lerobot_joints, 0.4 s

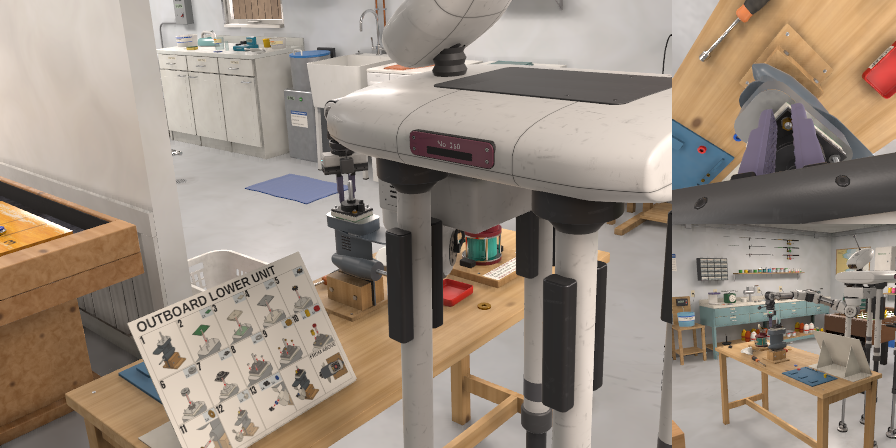R joints 62 108 -98 65 -71 91 33, 793 -309 276, 0 0 -100, -52 -85 0, 15. Torso joints 656. Base. Camera -611 892 858, 73 -60 -33, -65 -75 -7
{"j1.pos": 62.0, "j2.pos": 107.9, "j3.pos": -97.6, "j4.pos": 65.1, "j5.pos": -70.7, "j6.pos": 90.9, "j7.pos": 33.3, "grip.pos": 14, "t1.pos": 655.6, "forward.pos": 0.0, "left.pos": 0.0, "turn_left.pos": 0.0}

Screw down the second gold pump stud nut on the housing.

{"j1.pos": 61.9, "j2.pos": 107.8, "j3.pos": -97.6, "j4.pos": 64.2, "j5.pos": -70.6, "j6.pos": 91.2, "j7.pos": 32.6, "grip.pos": 13, "t1.pos": 655.7, "forward.pos": -0.1, "left.pos": 0.2, "turn_left.pos": 0.0}
